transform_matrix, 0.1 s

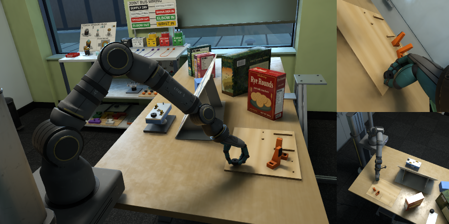R 362 -429 30, 0 0 -100, 22 -97 0, 19, tips 13 22 104, 20 55 105, 6 53 105. Base. Camera -431 -480 586, 86 30 -41, 29 -95 -9
matrix: 0.975 0.223 0.000 0.362 0.223 -0.975 0.001 -0.429 0.000 -0.001 -1.000 0.030; gripper: 0.019; thumb: 0.013 0.022 0.104; index: 0.020 0.055 0.105; middle: 0.006 0.053 0.105
base: 0.000 0.000 0.000

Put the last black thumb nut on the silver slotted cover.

matrix: 0.969 0.248 0.000 0.369 0.248 -0.969 0.001 -0.419 0.000 -0.001 -1.000 0.076; gripper: 0.004; thumb: 0.013 0.033 0.101; index: 0.019 0.049 0.104; middle: 0.006 0.049 0.103
